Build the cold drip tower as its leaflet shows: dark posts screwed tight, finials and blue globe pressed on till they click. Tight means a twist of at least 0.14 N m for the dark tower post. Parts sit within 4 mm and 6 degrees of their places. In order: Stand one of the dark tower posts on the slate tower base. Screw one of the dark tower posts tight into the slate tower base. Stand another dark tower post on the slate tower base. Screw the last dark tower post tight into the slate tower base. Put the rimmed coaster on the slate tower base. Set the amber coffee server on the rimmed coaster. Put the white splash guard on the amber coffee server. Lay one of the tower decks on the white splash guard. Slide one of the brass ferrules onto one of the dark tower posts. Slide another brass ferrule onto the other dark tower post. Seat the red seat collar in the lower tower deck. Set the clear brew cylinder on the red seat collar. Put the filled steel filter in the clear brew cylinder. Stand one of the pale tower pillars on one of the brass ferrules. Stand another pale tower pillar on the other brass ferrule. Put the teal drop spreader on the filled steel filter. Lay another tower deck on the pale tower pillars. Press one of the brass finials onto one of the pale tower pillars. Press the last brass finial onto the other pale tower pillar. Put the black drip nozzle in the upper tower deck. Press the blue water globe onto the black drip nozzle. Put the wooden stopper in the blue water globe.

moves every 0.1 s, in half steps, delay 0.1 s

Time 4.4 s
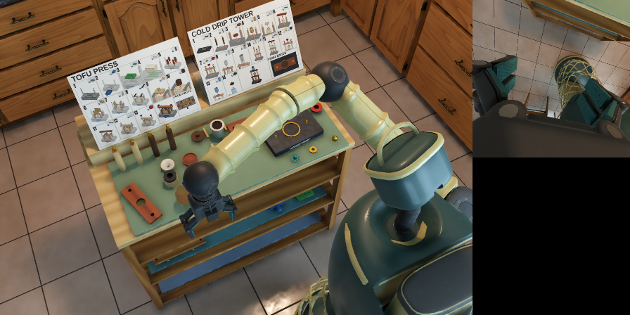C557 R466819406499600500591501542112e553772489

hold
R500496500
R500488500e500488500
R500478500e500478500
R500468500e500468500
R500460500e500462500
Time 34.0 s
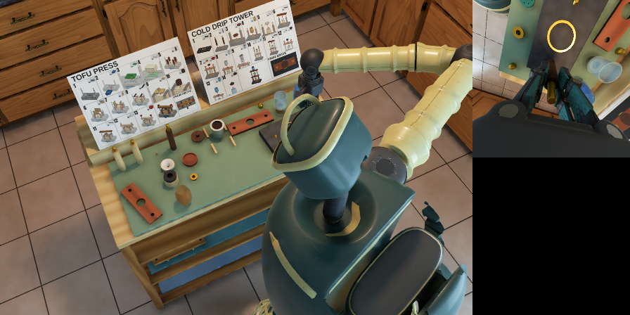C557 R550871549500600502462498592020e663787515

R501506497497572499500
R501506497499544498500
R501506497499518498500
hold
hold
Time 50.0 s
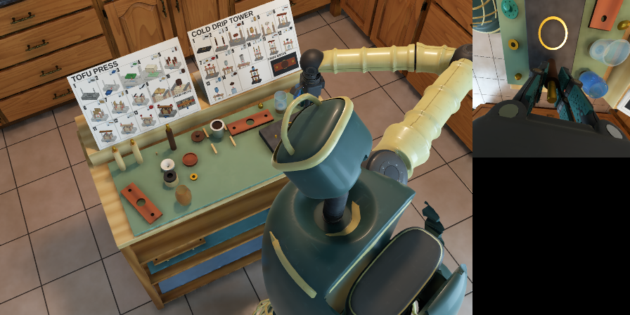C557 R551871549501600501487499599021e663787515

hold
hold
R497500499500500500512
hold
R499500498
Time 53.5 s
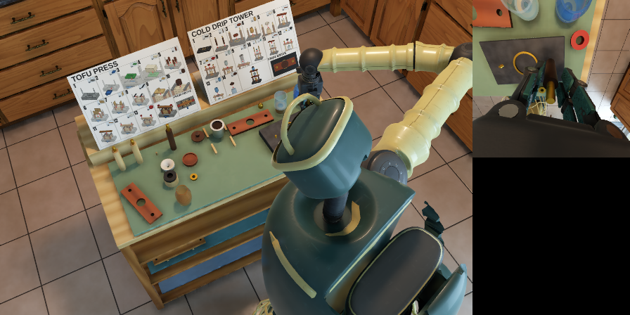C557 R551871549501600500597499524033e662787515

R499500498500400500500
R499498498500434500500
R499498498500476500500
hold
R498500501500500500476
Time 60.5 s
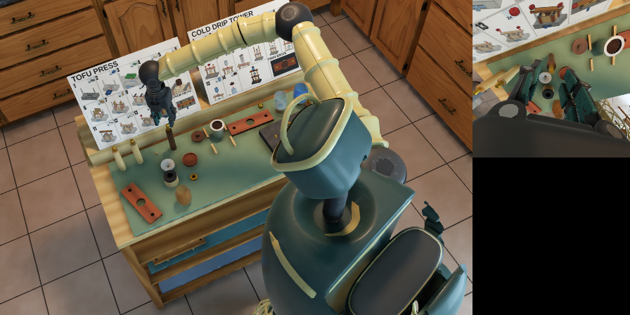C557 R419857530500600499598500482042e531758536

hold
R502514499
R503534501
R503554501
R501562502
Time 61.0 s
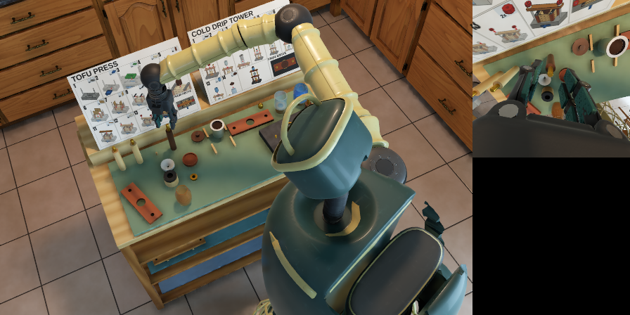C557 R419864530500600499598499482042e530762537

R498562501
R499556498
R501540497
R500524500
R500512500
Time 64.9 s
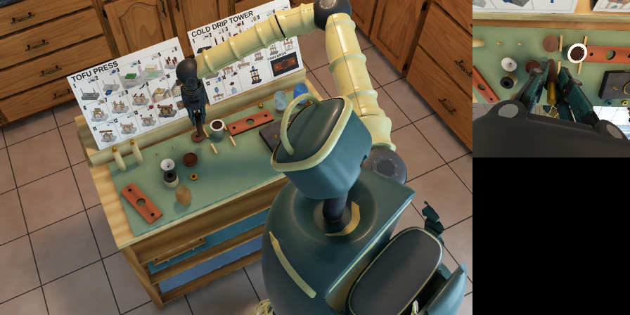C557 R454858531500600500597500523020e568756544

R603490501499466498500
R603490501499466498500
R601490504499466498500
R603492501499466498500
R601492502499466498500e611522484
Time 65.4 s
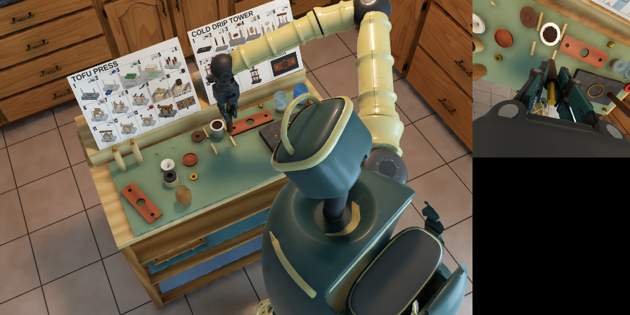C557 R482855532500600500585500553020e598758543

R601490502499466498500
R599492503499466498500
R585500501499470498500
R572508500499476498500
R556510501500480500500
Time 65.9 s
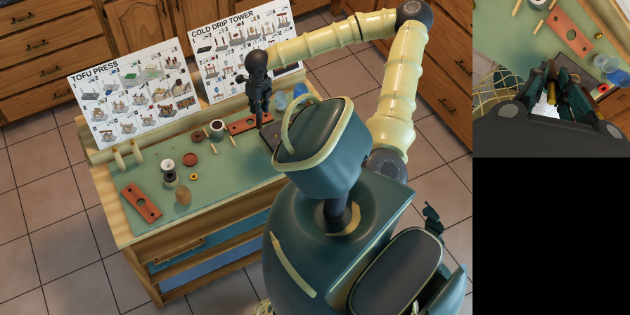C557 R508854533500600500565500576020e626765536

R543510502500484500500
R530508500499490498500
R521504499501494497500
R511504500
R504506499500498500500
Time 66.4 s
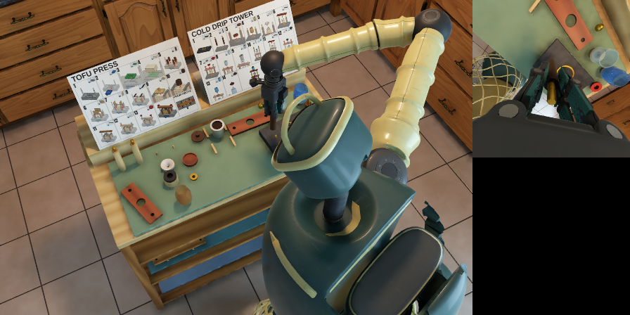C557 R518856534500600500556500583020e634769533

R500504500
R498502501
hold
hold
hold
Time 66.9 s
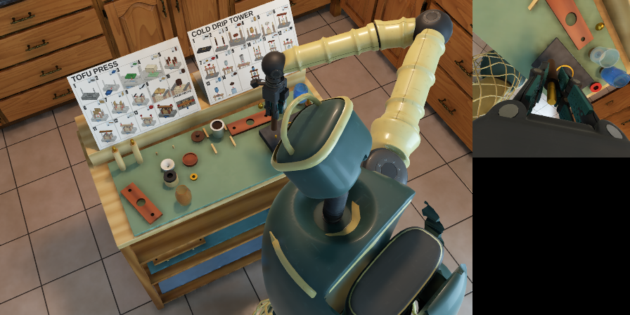C557 R518858534500600500555500583020e634769533

R499498498
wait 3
R501508497
R505520496501500497500
R507530495
R505536496501500497500
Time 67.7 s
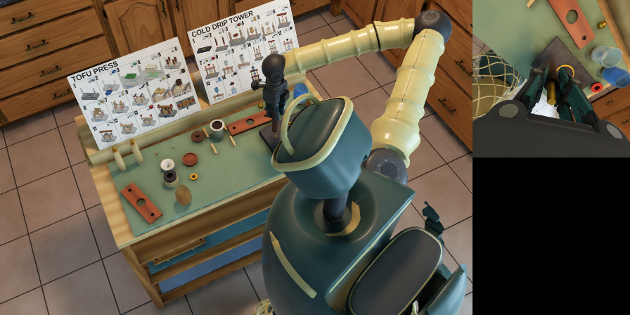C557 R519862533501600500555499583020e633770533

R503532497
R499524498
R499516498
R499512498
R499510498
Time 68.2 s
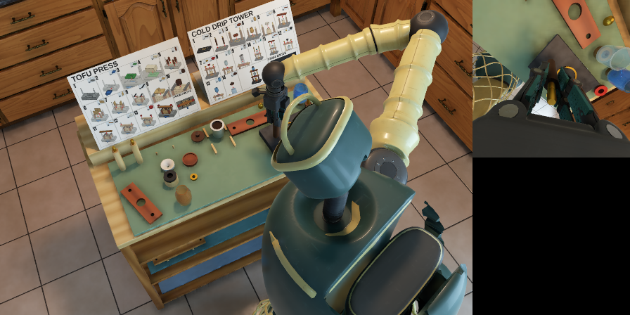C557 R519868533502600500555498583020e631771534

R499510498
R499512498
R499512498
hold
hold
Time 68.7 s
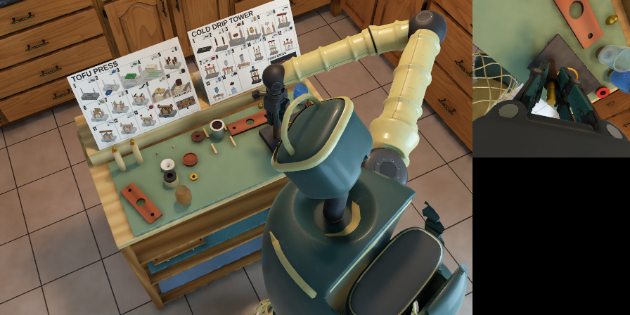C557 R519870533502600501555498583020e631771535

R499506498500528500500e500510500
R499506498500558500500
R499506498500578500500
R499506498500592500500
R499506498499600498500
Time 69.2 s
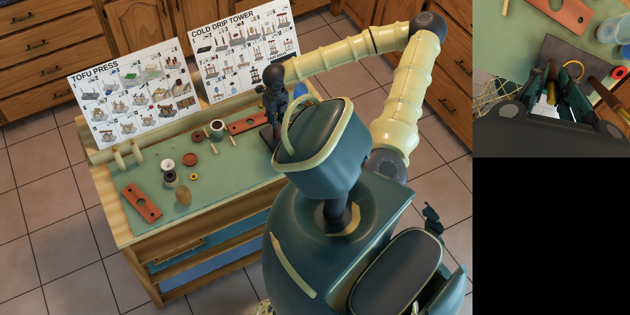C557 R519871533502600500591499541020e631772535

R499506498499602498500e498510501
R499506498499600498500
R499506498499600498500
R499506498499600498500
R499506498499602498500
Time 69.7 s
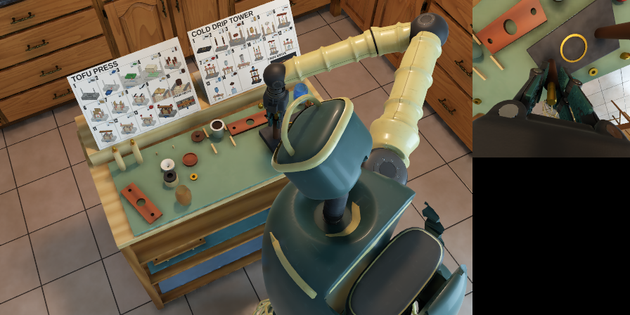C557 R519871533500600498586499448020e632773534

R497506499499602498500
R497506499499602498500e498510501
R497506499499602498500
R497506499497602499500
R497506499497602499500
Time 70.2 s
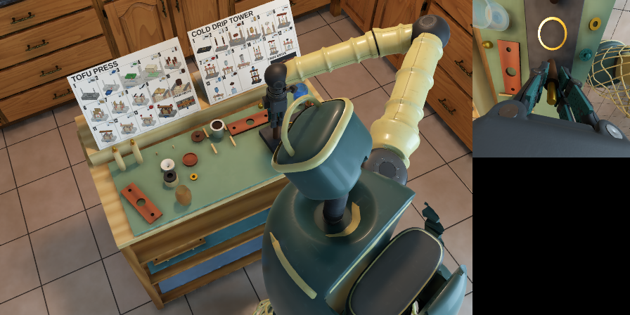C557 R519871533499600499506499400020e634774534

R497506499497602499500
R497506499497602499500
R497506499498602501500
R497506499500600500500e498508501
R497506499500602500500
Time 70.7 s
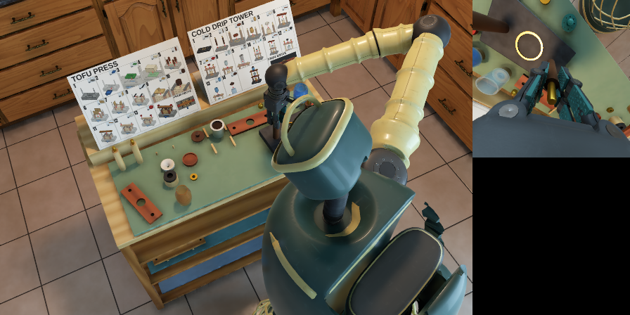C557 R519871533498600500422499438020e634775533

R497506499498602501500
R497506499500600500500
R497506499500600500500
R497506499500602500500e499506503
R497506499500602500500
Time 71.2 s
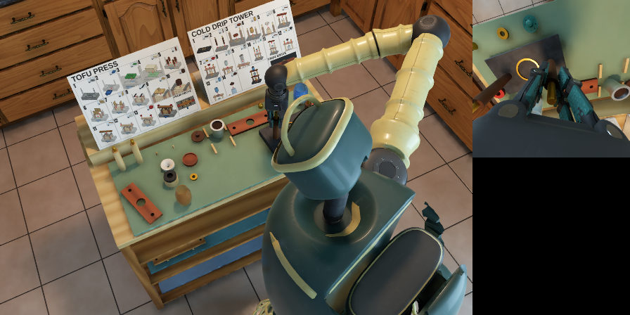C557 R519871533499600502404498529020e634775534

R498506501500600500500
R497506499500600500500
R497506499500588500500
R498506501500572500500
R498506501500546500500e498510501
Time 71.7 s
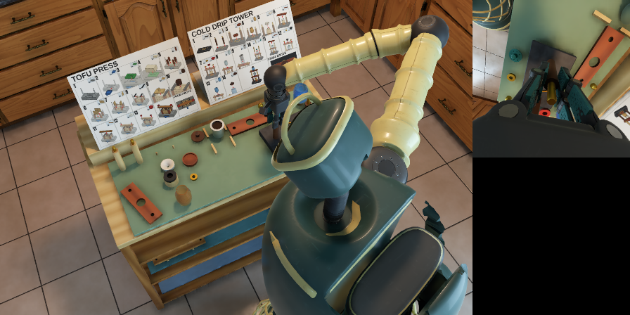C557 R519871533500600502459498591020e633775534

hold
hold
hold
R497506499500500500513
hold
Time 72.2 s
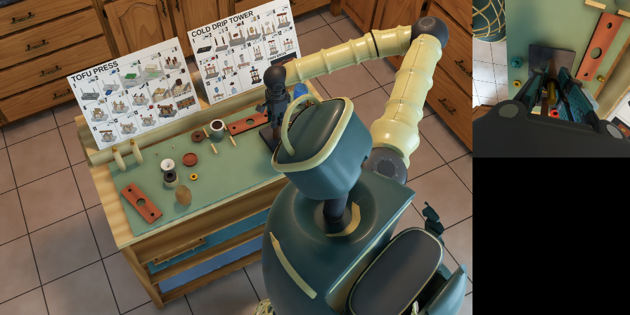C557 R519871533500600502466498594020e633776534

hold
R500502500
R499498498500490500500
R499498498500466500500
R500498500500440500500
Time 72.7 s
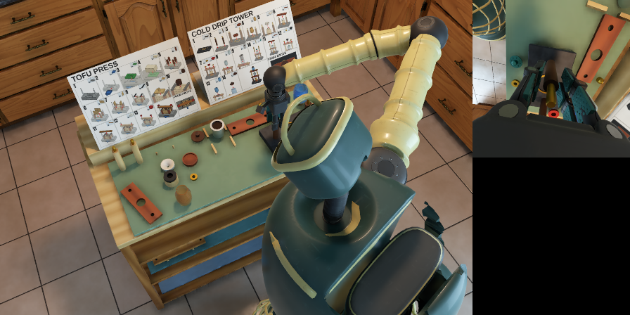C557 R519872533500600502455498589033e633776534

R500500500500416500500
R499500498500404500500
R499498498500402500500
R499498498500402500500
R499498498498404501500
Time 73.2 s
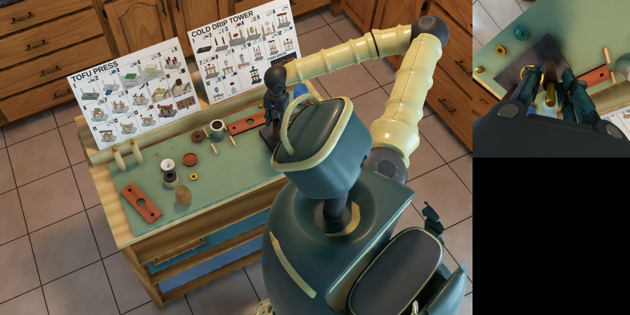C557 R519872533499600502403499522033e633775534

R499498498498404501500e504504499
R498498501501406502500
R500500500501404502500
R499500498500404500500
R499500498500404500500
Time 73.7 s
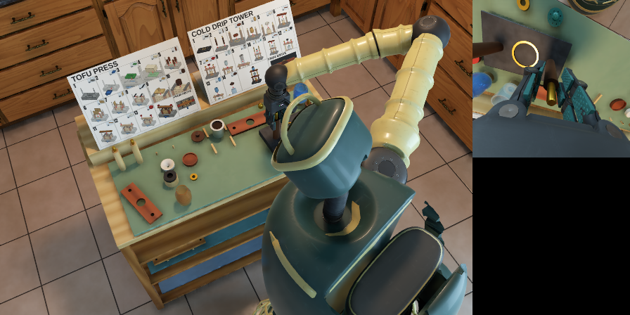C557 R519871533498600500424499436033e634775534

R497498499500404500500
R499498498498406501500e498504501
R499498498498404501500
R500500500501400502500
R500498500501400502500
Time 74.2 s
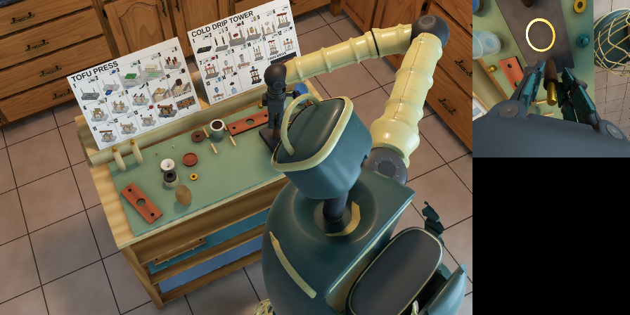C557 R519871533499600498507498400033e633774534

R499498498500398500500
R499498498500400500500
R499500498500400500500
R500500500500400500500e494504502
R500498500500400500500
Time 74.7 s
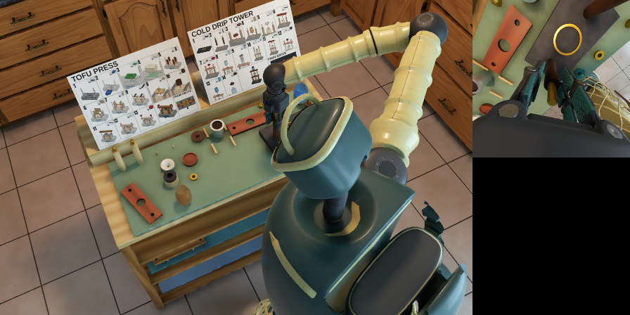C557 R519871533501600498586498449033e632773534

R499498498498400501500
R499498498498398501500
R499498498500400500500
R499498498501400502500
R500500500501400502500
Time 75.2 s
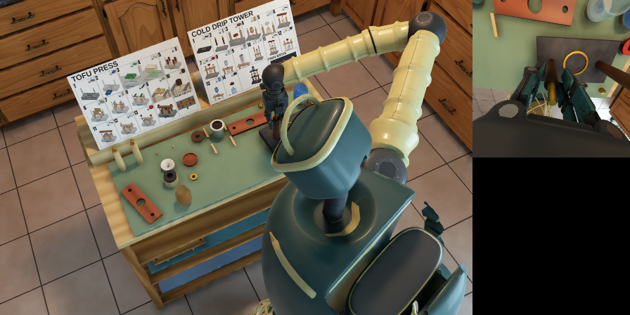C557 R519871533502600499591499542033e631772535

R500500500500398500500e498502501
R497498499500400500500
R499498498500410500500
R500498500500424500500
R500500500500448500500
